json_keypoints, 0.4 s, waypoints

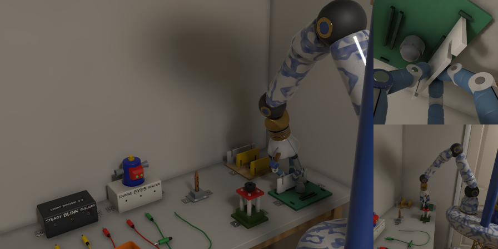R 459 67 51, 12 -30 -95, 92 40 -1, 6, tips 0 -15 146, 7 5 146, -8 5 146. Camera -577 492 639, 93 -11 -36, -13 -99 -4
{"arm": {"points": [444.2, 102.7, 164.2, 447.1, 61.3, 50.9, 471.1, 71.7, 50.7], "thumb": [0.0, -15.4, 146.1], "index": [7.1, 4.6, 146.1], "middle": [-8.0, 4.9, 145.9]}}

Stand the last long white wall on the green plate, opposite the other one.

{"arm": {"points": [449.8, 105.3, 191.3, 444.2, 60.2, 78.0, 485.3, 78.0, 77.7], "thumb": [0.0, -21.0, 147.0], "index": [17.1, 9.6, 146.1], "middle": [-17.0, 9.9, 145.9]}}
